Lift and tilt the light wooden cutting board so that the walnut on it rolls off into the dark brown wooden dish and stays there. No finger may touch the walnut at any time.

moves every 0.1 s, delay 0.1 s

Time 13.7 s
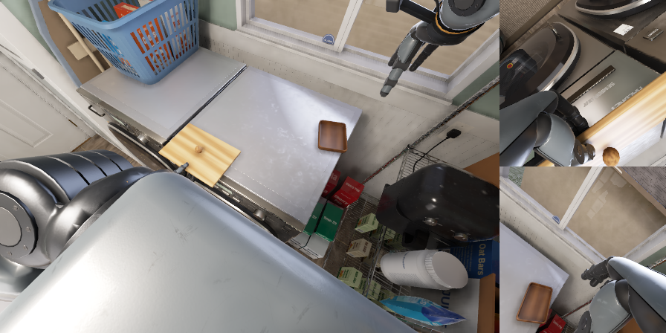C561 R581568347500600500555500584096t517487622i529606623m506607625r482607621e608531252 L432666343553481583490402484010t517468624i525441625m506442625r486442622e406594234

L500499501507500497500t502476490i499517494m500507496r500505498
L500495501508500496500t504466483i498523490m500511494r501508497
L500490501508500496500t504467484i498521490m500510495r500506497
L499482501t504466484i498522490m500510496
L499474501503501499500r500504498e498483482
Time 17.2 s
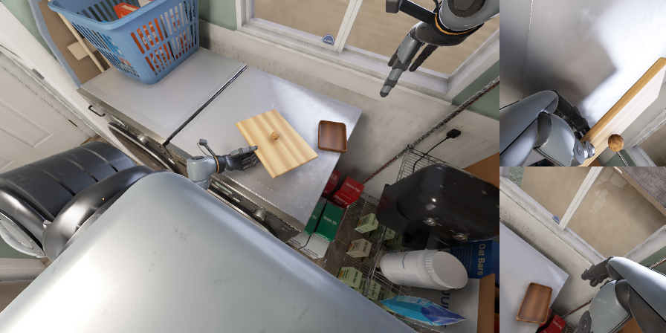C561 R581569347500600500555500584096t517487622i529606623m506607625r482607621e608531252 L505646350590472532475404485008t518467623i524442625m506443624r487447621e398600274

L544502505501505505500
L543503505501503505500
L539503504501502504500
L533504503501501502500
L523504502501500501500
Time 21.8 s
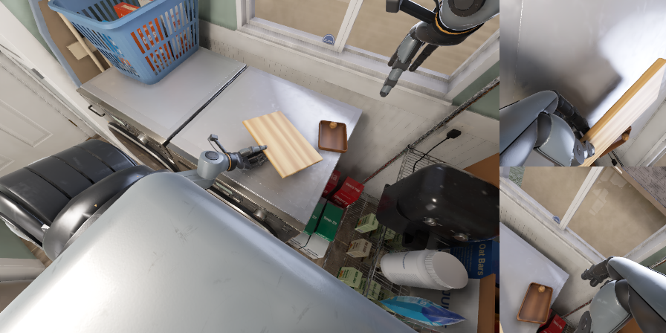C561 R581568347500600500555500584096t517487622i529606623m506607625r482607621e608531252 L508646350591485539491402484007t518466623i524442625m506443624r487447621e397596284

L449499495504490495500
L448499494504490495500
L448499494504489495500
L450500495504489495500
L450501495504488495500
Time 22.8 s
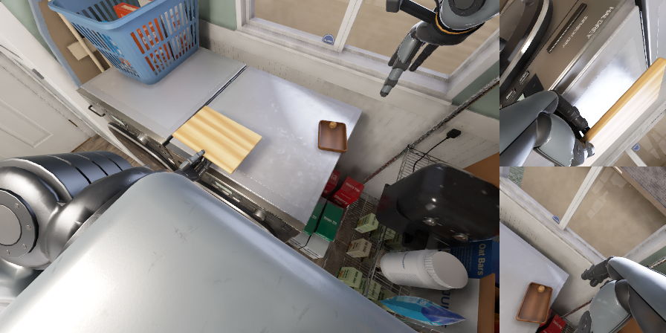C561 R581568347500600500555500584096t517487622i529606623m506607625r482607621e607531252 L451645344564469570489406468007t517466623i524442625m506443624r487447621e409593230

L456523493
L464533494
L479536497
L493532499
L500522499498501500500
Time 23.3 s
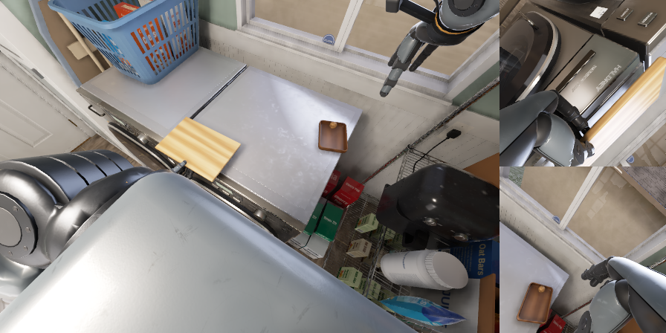C561 R581568347500600500555500584096t517487622i529606623m506607625r482607621e608531252 L433659341561467572489406467007t517466623i524442625m506443624r487447621e412596231

L501513499494502500500
L499508499490502501500
L498506499488502501500
L497505500489502500500
L498505500492501500500
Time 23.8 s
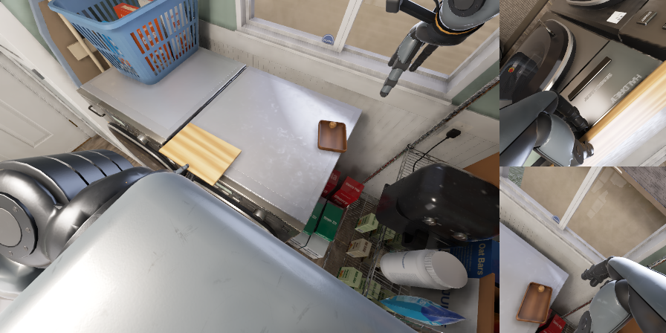C561 R581568347500600500555500584096t517487622i529606623m506607625r482607621e608531252 L433665341564480574490402483007t516466623i524443625m506443624r487444622e405595236

L499504500496500501500t505467484r500507497
L500503500498500500500
hold
hold
L499502499499500500500t504476491i499518493m500507497r500506498
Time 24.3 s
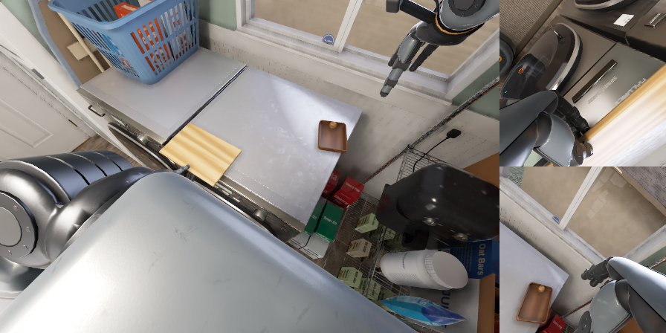C561 R581568347500600500555500584096t517487622i529606623m506607625r482607621e608531252 L433666341565485575491401489006t515466623i524443625m506442625r487443622e402592237

L498503500t501491498i500506498m500503499r500502499
L498503500500500500500t500501500i500499500m500499500r500499500
Lt500501500r500499500
Lt500501499i500499499m500498499r500498500
Lt500502499i500499499m500498499r500498500
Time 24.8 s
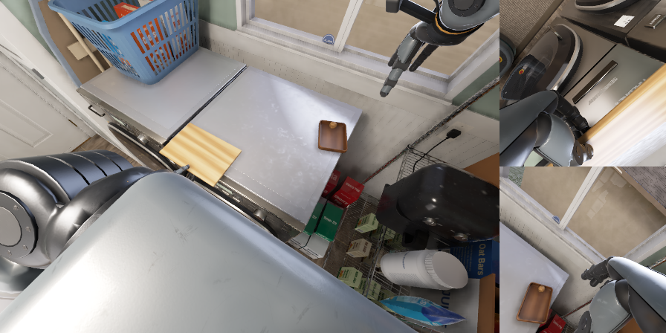C561 R581568347500600500555500584096t517487622i529606623m506607625r482607621e608531252 L433666341565486575491401489011t515468623i525440626m506440625r486441622e402592237

Lt500505500i501494500m500495500r499493500
Lt501508501i501490499m500492500r499493498
Lt501505501m500494500r499492499
Li500496500r500496499
L498502500t501502500i500498500m500498500r500497500
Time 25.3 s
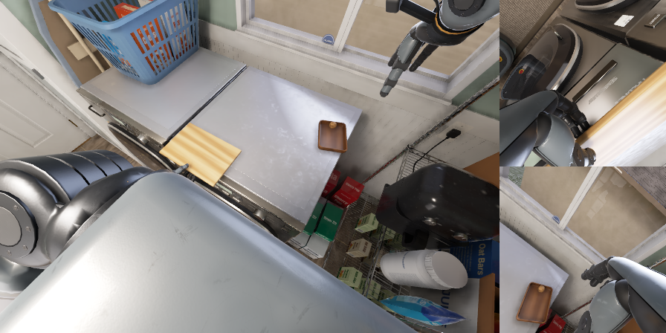C561 R581568347500600500555500584096t517487622i529606623m506607625r482607621e608531252 L433666341565486575491401489026t516474623i526431624m506432624r486432621e402592237

L496502496t501504500i500497500m500496500r500496500
L493502490t501503500i500499500m500497500r500498500
L488502482t500506500i500495500m500494500r500495500
L484503476t500503500i500498500m500497500r500497500
L481503473t500508500i501493500m500493500r499492500
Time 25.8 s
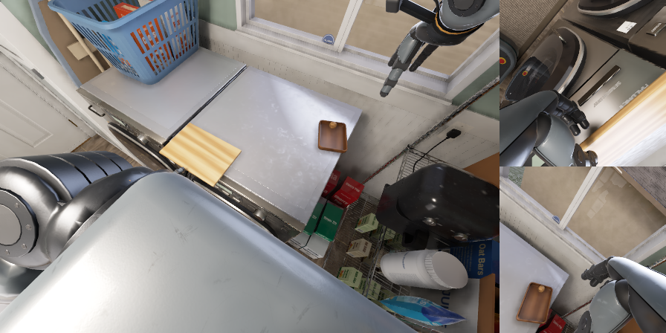C561 R581568347500600500555500584096t517487622i529606623m506607625r482607621e608531252 L429666335565486575491401489036t517479623i526427625m506427625r485427621e402590234

L481502473t500507500i501494500m500494500e504484479
L484502478e504485482
L489503485
L493503493r500499500
hold
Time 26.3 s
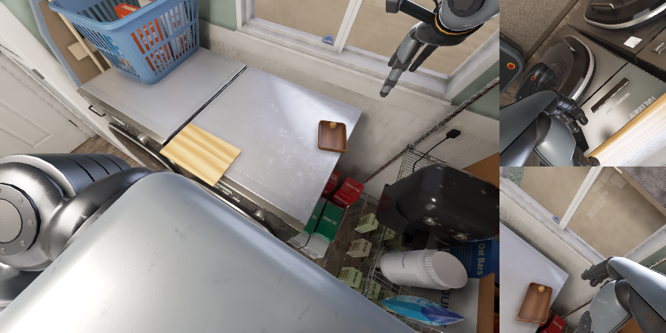C561 R581569347500600500555500584096t517487622i529606623m506607625r482607621e608531252 L421666324565486575491401489049t517486623i527421625m506420625r484420621e403585229

hold
hold
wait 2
L499504499
hold
hold
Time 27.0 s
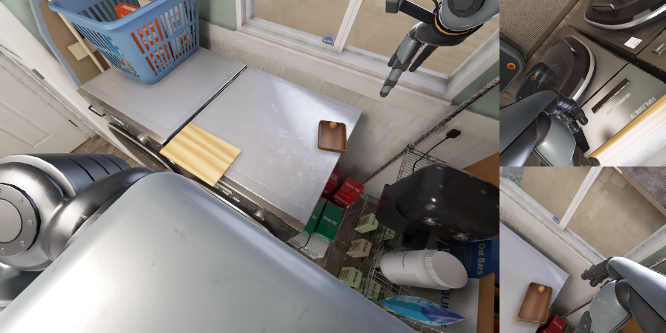C561 R581569347500600500555500584096t517487622i529606623m506607625r482607621e608531252 L421666323565486575491401489050t517487623i527420625m506420625r484420621e403585228

L499503501
hold
hold
hold
hold
hold
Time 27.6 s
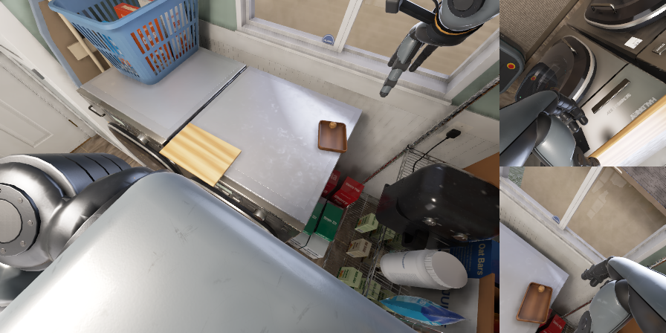C561 R581569347500600500555500584096t517487622i529606623m506607625r482607621e608531252 L421667324565486575491401489050t517487623i527420625m506420625r484420621e403585228

hold
hold
hold
hold
hold
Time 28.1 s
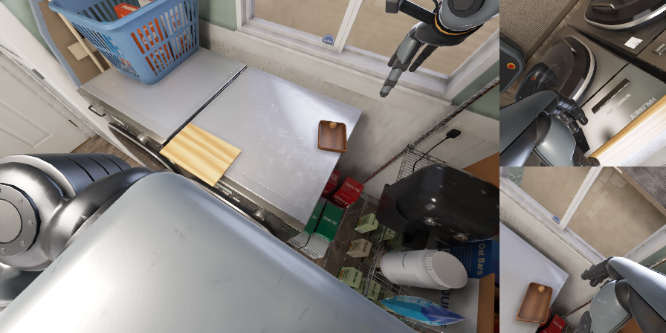C561 R581569347500600500555500584096t517487622i529606623m506607625r482607621e608531252 L421667324565486575491401489050t517487623i527420625m506420625r484420621e403585228

done
